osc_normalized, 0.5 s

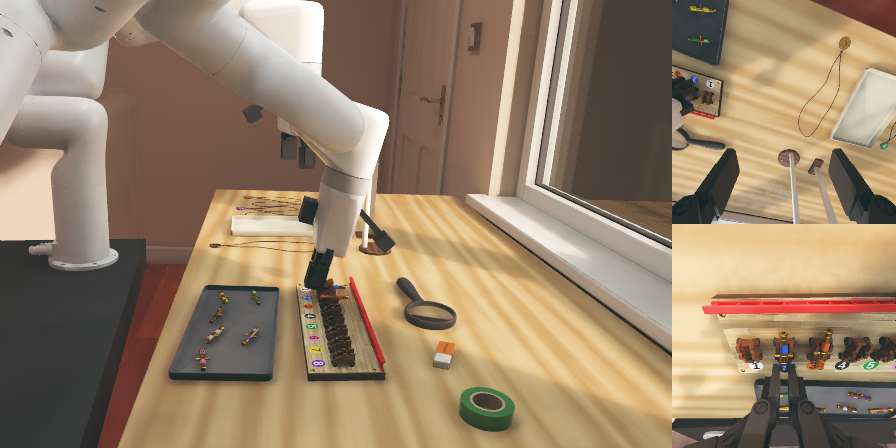R 471 59 55, -24 3 -97, -11 -99 0, 8. L 467 274 211, 0 0 -100, -21 98 0, 89. Camera 293 -813 392, 22 94 -27, 98 -21 5

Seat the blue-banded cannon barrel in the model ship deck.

[0.001, -0.002, -0.010, 0.000, 0.000, 0.000, 0.49, 0.000, 0.000, 0.000, 0.000, 0.000, 0.000, -1.00]
